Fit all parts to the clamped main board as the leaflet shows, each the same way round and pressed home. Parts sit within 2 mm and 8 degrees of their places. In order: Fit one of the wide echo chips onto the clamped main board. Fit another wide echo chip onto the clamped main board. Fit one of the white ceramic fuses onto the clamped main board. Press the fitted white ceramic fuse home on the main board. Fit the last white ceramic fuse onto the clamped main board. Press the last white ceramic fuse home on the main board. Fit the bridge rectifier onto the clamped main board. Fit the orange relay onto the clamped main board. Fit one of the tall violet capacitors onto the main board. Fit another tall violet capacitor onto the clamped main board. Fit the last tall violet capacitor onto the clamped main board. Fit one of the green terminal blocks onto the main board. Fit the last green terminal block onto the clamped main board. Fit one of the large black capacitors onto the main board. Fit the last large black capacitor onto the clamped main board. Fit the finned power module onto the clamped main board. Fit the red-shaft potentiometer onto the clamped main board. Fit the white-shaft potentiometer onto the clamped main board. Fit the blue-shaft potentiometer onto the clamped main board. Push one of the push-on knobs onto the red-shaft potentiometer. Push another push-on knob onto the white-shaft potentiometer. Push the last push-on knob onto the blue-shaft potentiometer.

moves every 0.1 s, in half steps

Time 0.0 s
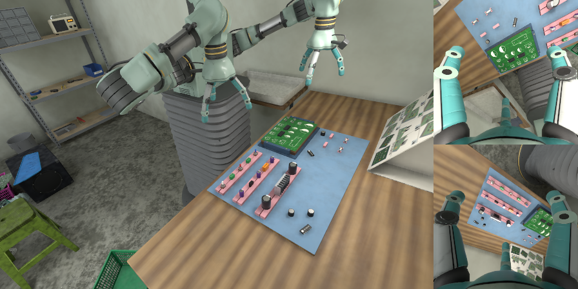C536 R496580403500600500563500578142t500418647i571541647m429541647e438548377 L585580448500600500437500422142t500582647i571459647m429459647e592533517

R498498504 L498498504
B500498496
B501492487
B502484473
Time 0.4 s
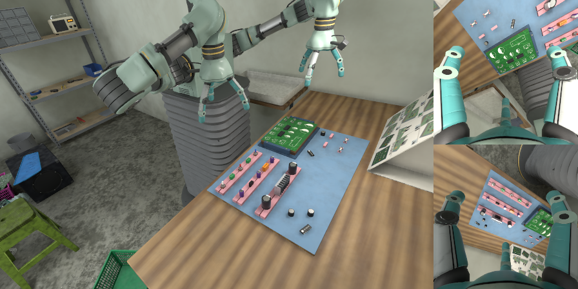C536 R493579402500600500565500576142t500418647i571541647m429541647e435548376 L583580444500600500435499424142t500582647i571459647m429459647e591533514

R495498496 B503476459
B503469447
B504463438
B504459431
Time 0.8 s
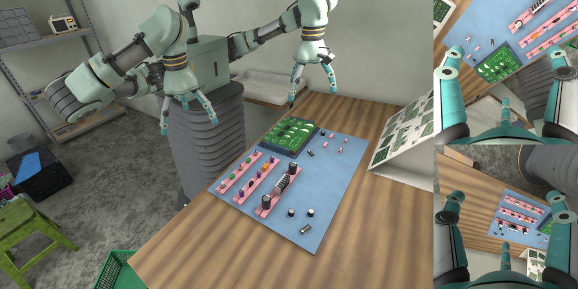C536 R466580388500600500576500564142t500418647i571541647m429541647e408548373 L561580415500600500424500435142t500582647i571459647m429459647e583533486

B504456425
B503455423
B503455423
B504457426
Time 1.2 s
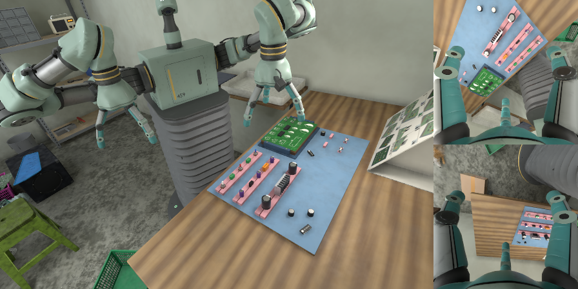C536 R427580377500600500589500546142t500418647i571541647m429541647e367548376 L525580383500600500411500454142t500582647i571459647m429459647e563533448

B504460431
L505498504 B503464440
B503470450
B503478462
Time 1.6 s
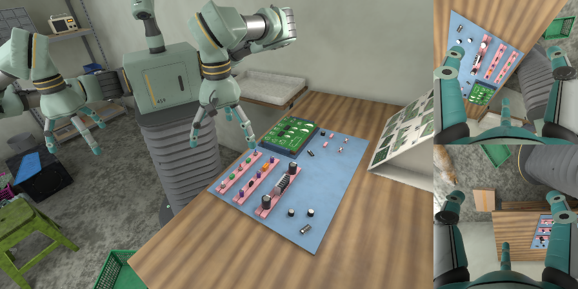C536 R396580375501600500595499530142t500418647i571541647m429541647e336548384 L494579364500600500405501469142t500582647i571459647m429459647e541533420

B502486474
hold
hold
hold
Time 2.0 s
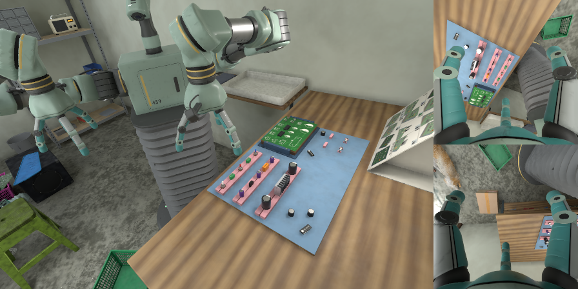C536 R391579376500600500596500527142t500418647i571541647m429541647e328548387 L489579362500600500404500472142t500582647i571459647m429459647e535533414

R501498503
hold
hold
hold
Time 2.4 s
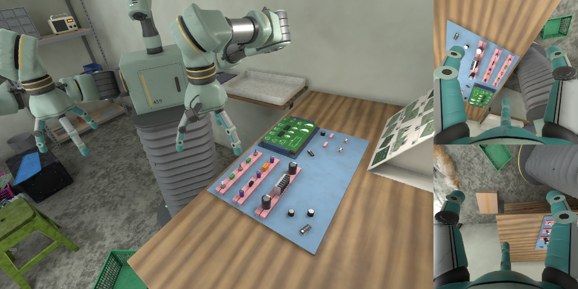C536 R391580375500600500596500527142t500418647i571541647m429541647e328548388 L489580361500600500404500472142t500582647i571459647m429459647e534533414

hold
hold
L503498503
hold
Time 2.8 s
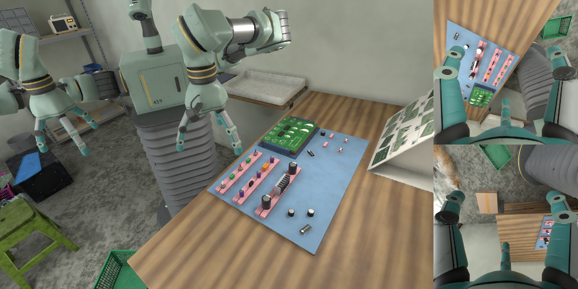C536 R391580376500600500596500527142t500418647i571541647m429541647e328548387 L489580361500600500404500472142t500582647i571459647m429459647e534533414

R499498502
hold
hold
hold
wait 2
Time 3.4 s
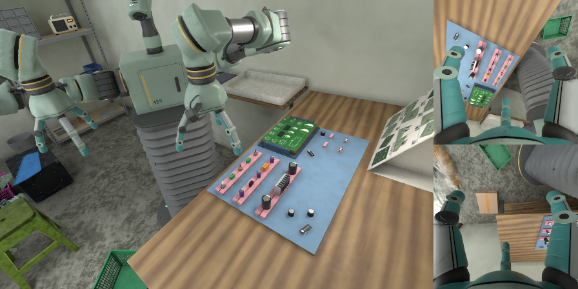C536 R391580375500600500596500527142t500418647i571541647m429541647e328548388 L489580361500600500404500472142t500582647i571459647m429459647e534533414

hold
L506504502500494500500t500497500i497502500m503502500
L513512501500484500500t500488500i490506500m510506500
L526528495500468500500t500488500i490506500m510506500
L536542491500452500500t500490500i491505500m509505500
